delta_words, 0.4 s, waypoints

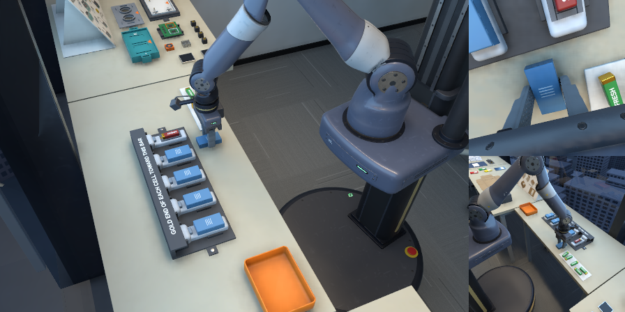R -72 917 942, 1 100 0, -37 0 93, 38. Base. Camera 933, 0 73 69, 100 0 0

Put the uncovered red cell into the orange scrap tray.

R left 4 up 29 tipaway 0 open 7 B500500500
